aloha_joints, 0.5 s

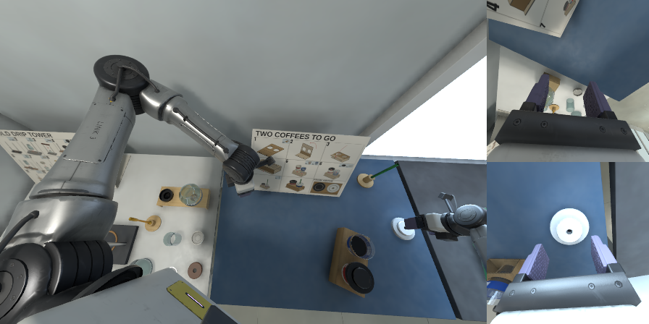R joints 64 48 -79 49 83 -73 -17, 596 -520 864, -1 1 -100, 30 -95 -1, 72. L joints 92 37 -112 130 78 -73 52, 363 126 979, 0 0 -100, -68 -74 0, 60. Torso joints 394. Base. Camera 213 32 1523, 38 22 -90, 51 -86 0
[1.613, 0.646, -1.962, 2.269, 1.355, -1.270, 0.905, 0.64, 1.116, 0.841, -1.371, 0.859, 1.443, -1.274, -0.302, 0.77, 0.394, 0.000, 0.000, 0.000]

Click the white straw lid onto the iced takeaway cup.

[1.613, 0.647, -1.962, 2.269, 1.355, -1.270, 0.904, 0.64, 1.095, 0.814, -1.367, 0.811, 1.436, -1.244, -0.321, 0.77, 0.395, 0.000, 0.000, 0.000]
